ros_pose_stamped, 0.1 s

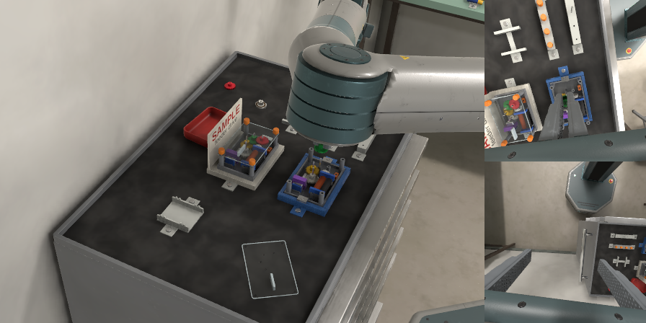R 471 -226 416, 0 0 -100, 0 100 0, 128. L 477 256 88, 0 0 -100, -100 -1 0, 9. Base. Camera 122 1153 858, 38 -65 -66, -85 -53 3
right_pose: {position: {x: 0.4714, y: -0.2258, z: 0.4156}, orientation: {x: 0.000, y: -1.000, z: 0.000, w: 0.001}}
right_gripper: {position: 0.1280}
left_pose: {position: {x: 0.4773, y: 0.2556, z: 0.0879}, orientation: {x: -0.711, y: 0.703, z: 0.000, w: 0.003}}
left_gripper: {position: 0.0086}
base: {forward: 0.0000, left: 0.0000, turn_left: 0.000}

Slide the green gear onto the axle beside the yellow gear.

right_pose: {position: {x: 0.4712, y: -0.2247, z: 0.4160}, orientation: {x: 0.000, y: -1.000, z: 0.000, w: 0.000}}
left_pose: {position: {x: 0.4755, y: 0.2510, z: 0.0725}, orientation: {x: -0.708, y: 0.707, z: -0.002, w: 0.000}}
left_gripper: {position: 0.0069}
